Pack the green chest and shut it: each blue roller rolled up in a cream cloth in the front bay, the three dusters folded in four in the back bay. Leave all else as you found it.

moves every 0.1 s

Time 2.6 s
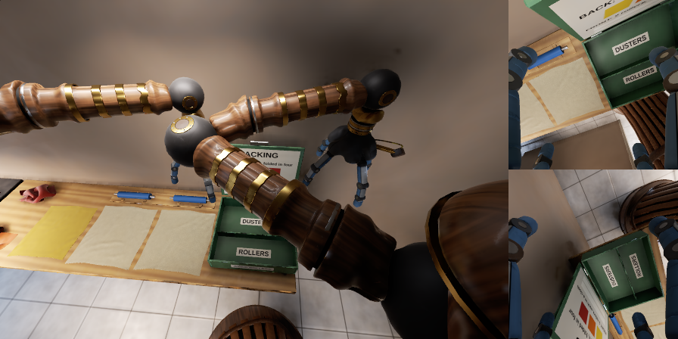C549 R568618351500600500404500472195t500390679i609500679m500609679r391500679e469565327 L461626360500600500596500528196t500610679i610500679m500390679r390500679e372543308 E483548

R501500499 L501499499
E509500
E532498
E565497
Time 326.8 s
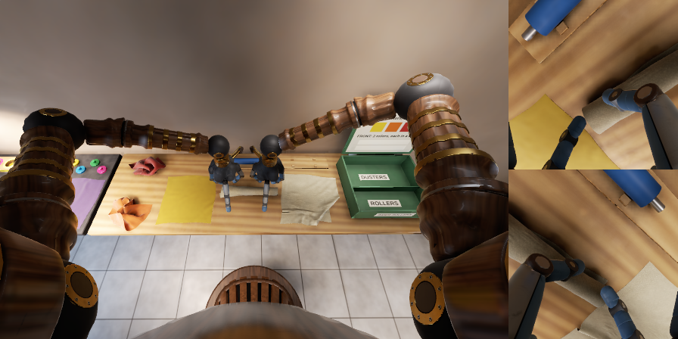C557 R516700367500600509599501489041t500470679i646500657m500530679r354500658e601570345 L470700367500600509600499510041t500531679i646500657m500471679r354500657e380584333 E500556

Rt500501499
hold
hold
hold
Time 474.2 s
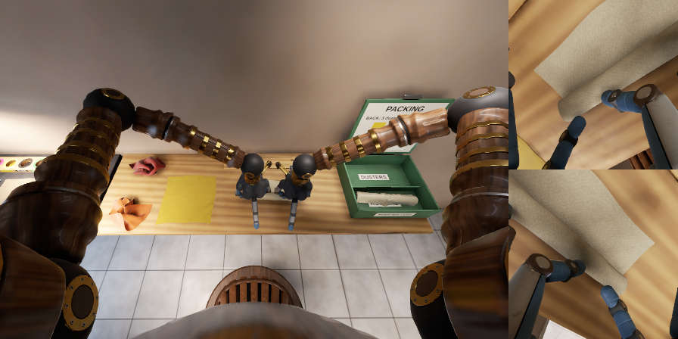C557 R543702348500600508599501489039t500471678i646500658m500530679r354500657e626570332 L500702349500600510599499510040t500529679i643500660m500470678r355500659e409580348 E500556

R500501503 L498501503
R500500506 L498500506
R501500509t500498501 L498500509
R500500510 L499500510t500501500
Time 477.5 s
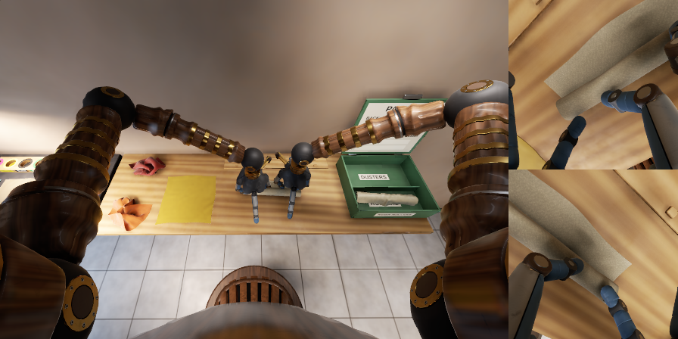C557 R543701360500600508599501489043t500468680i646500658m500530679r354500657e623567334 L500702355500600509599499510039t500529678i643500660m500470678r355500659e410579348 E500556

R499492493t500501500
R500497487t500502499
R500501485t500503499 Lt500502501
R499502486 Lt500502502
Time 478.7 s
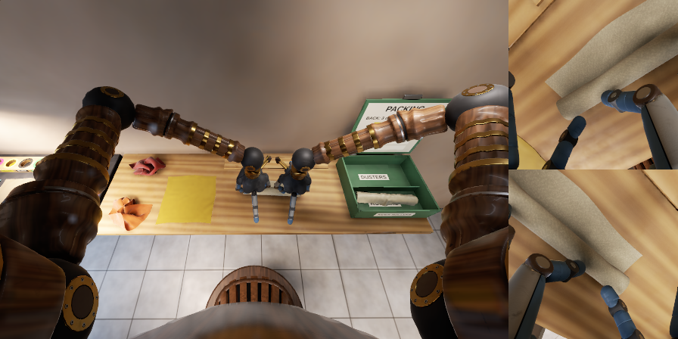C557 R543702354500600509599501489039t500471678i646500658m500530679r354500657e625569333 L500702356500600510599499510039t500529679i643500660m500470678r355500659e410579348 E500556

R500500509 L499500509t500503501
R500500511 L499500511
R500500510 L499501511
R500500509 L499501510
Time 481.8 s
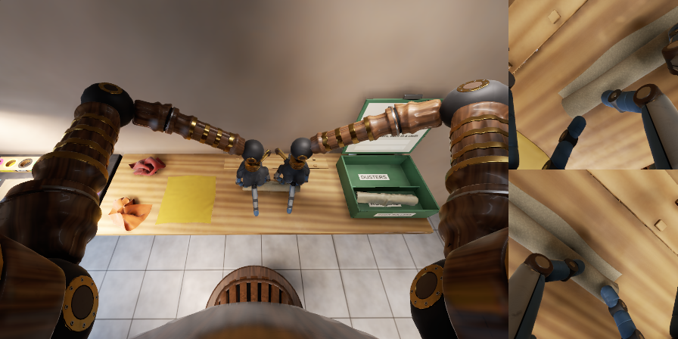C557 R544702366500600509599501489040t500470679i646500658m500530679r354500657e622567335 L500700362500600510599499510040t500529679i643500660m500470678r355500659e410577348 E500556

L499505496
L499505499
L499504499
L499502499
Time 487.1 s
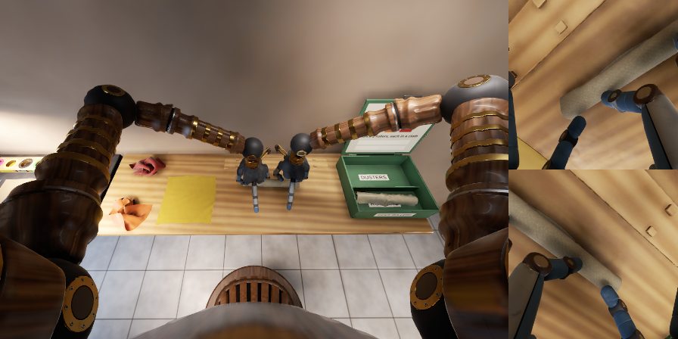C557 R544700368500600508599501489044t500467680i646500658m500530679r354500657e621565336 L500702367500600509599499510039t500529679i643500660m500470678r355500659e411578348 E500556

R499501487t500505498 Lt500502501
R499503491
R500505496
R500505499
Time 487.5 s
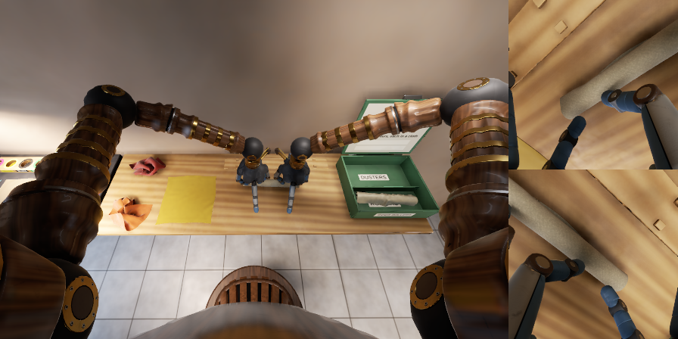C557 R544702366500600508599501489040t500470679i646500658m500530679r354500657e621567335 L500702367500600510599499510040t500529679i643500660m500470678r355500659e411578348 E500556

R499504499
hold
R500501499 L499501500
R500501502 L499501503
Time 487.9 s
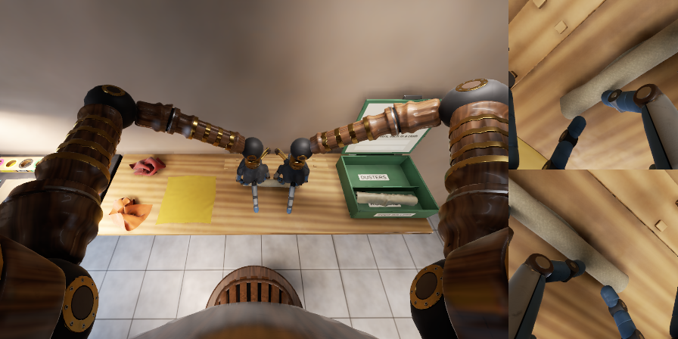C557 R543703366500600509599501489039t500471678i646500658m500530679r354500657e621567335 L500702367500600509599499510040t500530679i643500660m500470678r355500659e411578349 E500556

R500500505 L499500506
R500500508 L499500508
R500500510t500498501 L499500510
R500500510 L499500511
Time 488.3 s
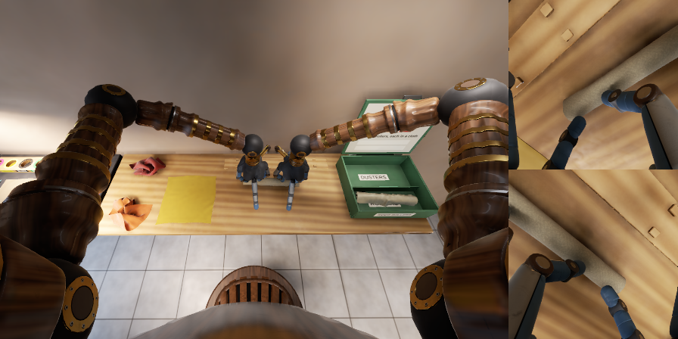C557 R543702370500600508599501489039t500471678i646500658m500530679r354500657e621567336 L500702371500600509599499510040t500530679i643500660m500470678r355500659e411578349 E500556

R500500510 L499500510
R500500509 L499500509
R499500508 L499501509
R499501508t500497501 L499501508
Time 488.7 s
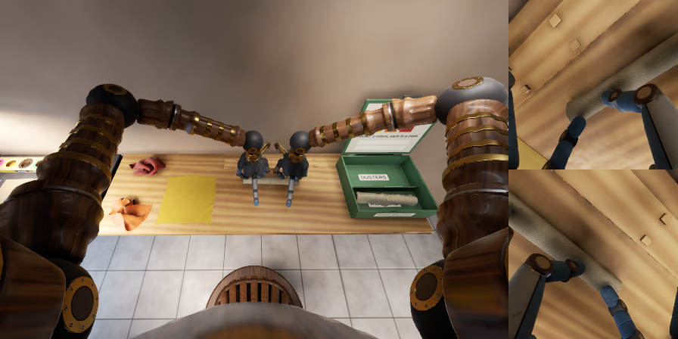C557 R544702374500600508599501489039t500471678i646500658m500530679r354500657e619567336 L500702375500600509599499510040t500530679i643500660m500470678r355500659e412578349 E500556

R499501507 L498501508
R499501506 L498501507
R499501506 L499501506
R499501505 L499501504
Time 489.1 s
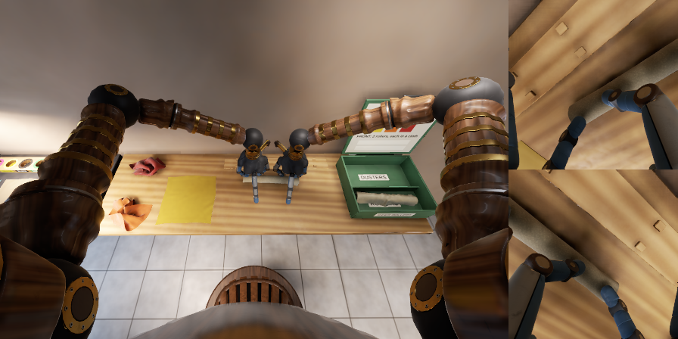C557 R544703377500600508599501489040t500471678i646500658m500530679r354500657e618567337 L500702379500600509599499510041t500530679i643500660m500470678r355500659e413578349 E500556

R499501503t500497502 L499501503
hold
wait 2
Rt500496501
R499500499 Lt500499500
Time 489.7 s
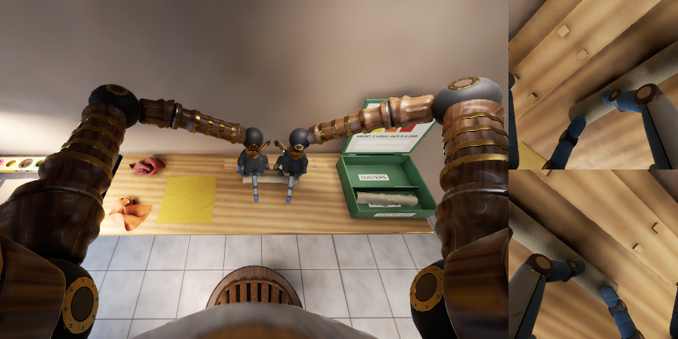C557 R544703378500600508599501489040t500471679i646500658m500530679r354500657e618567337 L500702379500600509599499510041t500530679i643500660m500470678r355500659e413578349 E500556

R499499499 L499499499
R499498499 L498498499
R499497499 L498497499
R499496499t500501500 L499496499
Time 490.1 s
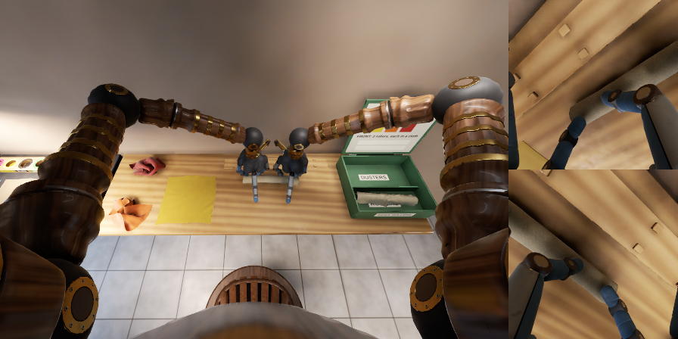C557 R544702378500600508599501489043t500467680i646500658m500530679r354500657e618567337 L500702379500600509599499510040t500530679i643500660m500470678r355500659e413578349 E500556

R499494498t500503499 L500494499
R500493498 L500493499
R500491499 L499491499
R499490499 L499490499
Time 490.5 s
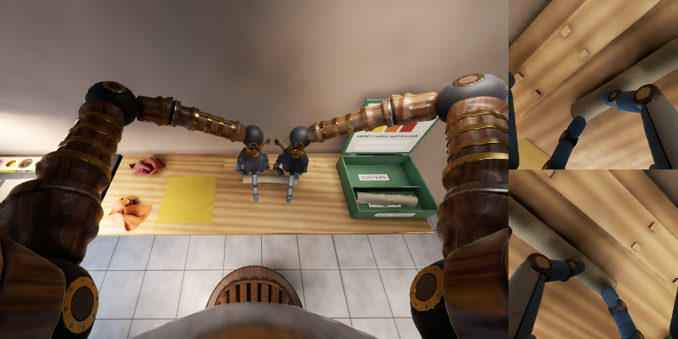C557 R544699378500600508599501489040t500470679i646500658m500530679r354500657e618565337 L500699379500600509599499510040t500530679i643500660m500470678r355500659e412576349 E500556

R498490499500504500500 L496489497499498500500
R497490499499509500500 L491489495498495500500
R495490498498511501500 L484489492498494499500
R493490497498510501500 L478489489498494499500
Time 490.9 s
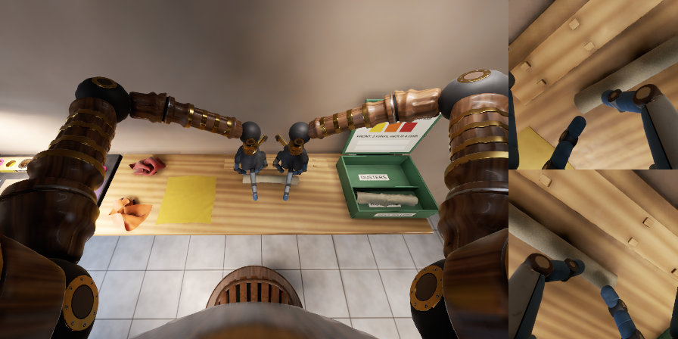C557 R542695378500600507598501478040t500470679i646500658m500530679r354500657e619563337 L496695377500600507599499516040t500530679i643500660m500470678r355500659e408573348 E500556

R492490496498510500500 L472488486498494500500
R490489496499510500500 L468488483498493500500
R489489495499510500500 L465488482498493500500
R489490495498510500500 L464489481498494500500
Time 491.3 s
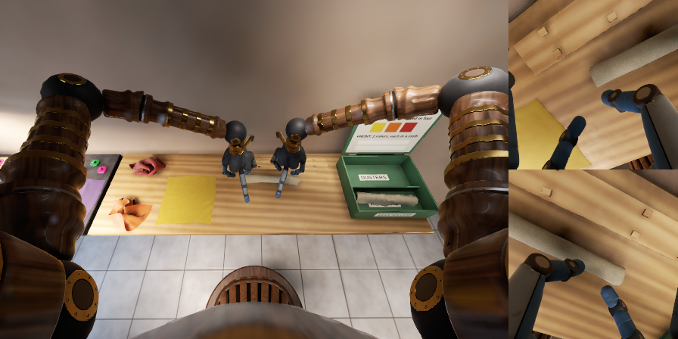C557 R539691376501600505593501463040t500470679i646500658m500530679r354500657e618562337 L483690371500600505597499526040t500530679i643500660m500470678r355500659e395568344 E500556

R488491496498510500500 L463489481498494500500
R489492496499510500500 L463490482498494500500
R490492495499511501500 L465491483498494500500
R491493496498511501500 L468492484498494500500
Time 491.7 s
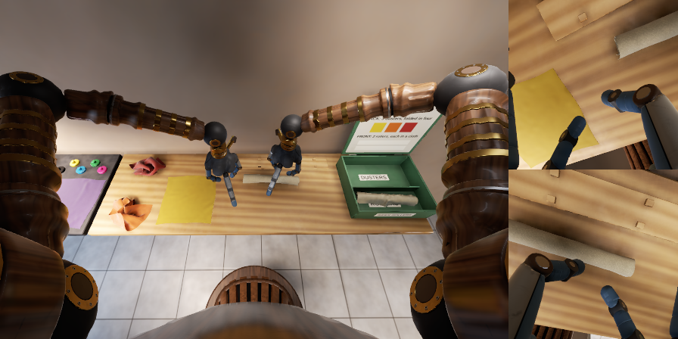C557 R534687374500600502586501449040t500470679i646500658m500530679r354500657e616562339 L467685363500600503594499535040t500530679i643500660m500470678r355500659e380563336 E500556

R493494497498510500500 L473493486498494500500
R494496497499509500500 L479495488498494500500
R497498498499506501500 L488497493
hold
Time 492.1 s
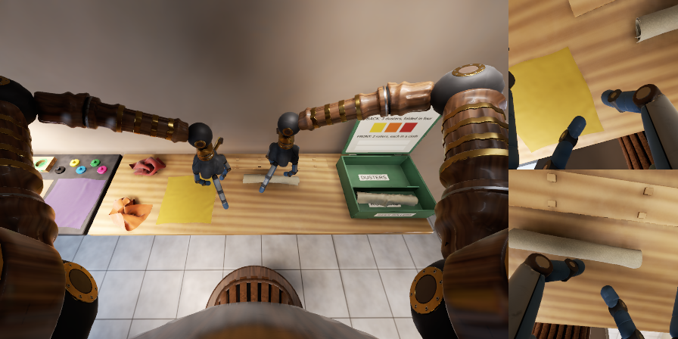C557 R532686374500600500578500438040t500470679i646500658m500530679r354500657e615562339 L458683359500600501591499542040t500530679i643500660m500470678r355500659e372561330 E500556

R501500499500500500500 L501499499
hold
hold
hold
Rt500496501i499500501m500504501r502500501
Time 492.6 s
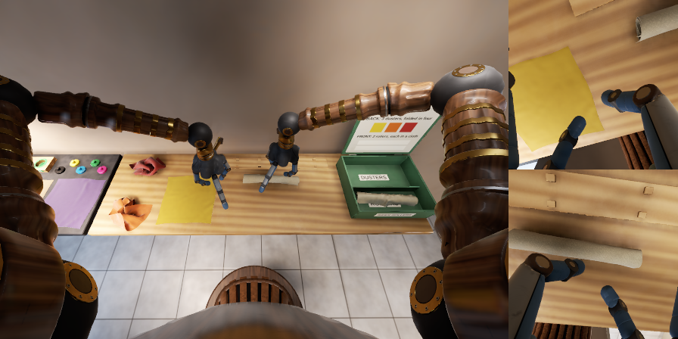C557 R532686374500600500578500438040t500470679i646500658m500530679r354500657e615562339 L458683359500600500591500542040t500530679i643500660m500470678r355500659e372560330 E500556

R500499499t500477507i490500508m500523506r510500508
Rt500455507i477500515m500551506r522500515
Rt500440501i469500518m500560502r530500518
Rt500449496i474500514m500558494r527500514
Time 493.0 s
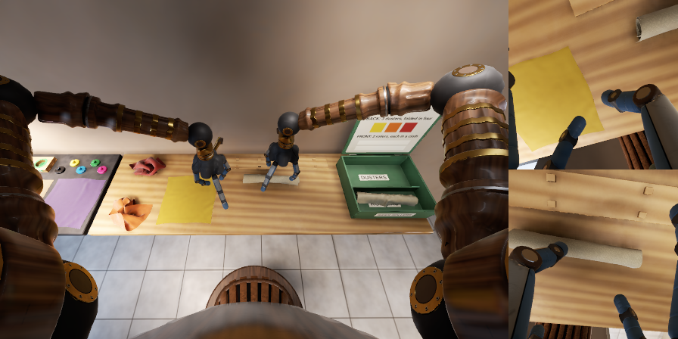C557 R532686374500600500578500438127t500426686i626500671m500573686r374500671e615562339 L458683359500600500591500542040t500530679i643500660m500470678r355500659e372560330 E500556

Rt500464493m500537493
Rt500484495i493500503
Rt500492497
hold
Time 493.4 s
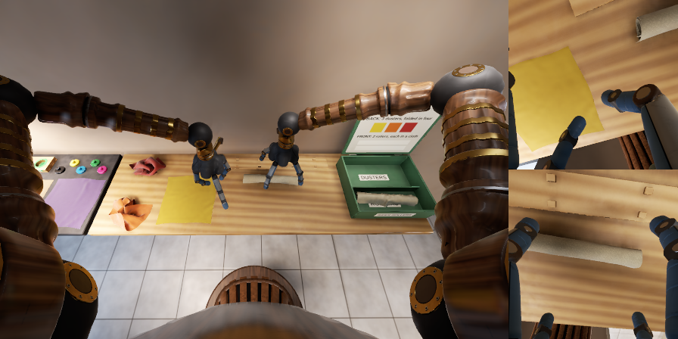C557 R532686374500600500578500438195t500392679i610500679m500609679r390500678e615562339 L458683359500600500591500542040t500530679i643500660m500470678r355500659e372560330 E500556

hold
hold
R500499499t500503501i497500501m500497501r504500502
R499499499500501500500t500509502i488500504m500488503r513500504
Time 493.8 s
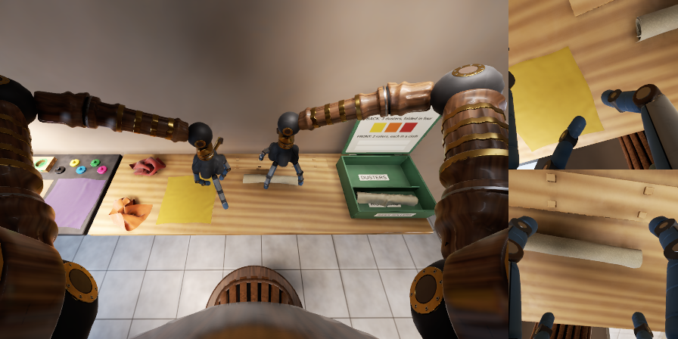C557 R532686374500600500578500438195t500392679i609500679m500608680r392500679e615562339 L458683359500600500591500542040t500530679i643500660m500470678r355500659e372560330 E500556

R497499500t500505500i495500500m500495500r505500500
R497500500500501500500t500503499
R497500500500502500500t500501499i501500498m500501498r499500498
R497500499i498500499m500499499r502500499
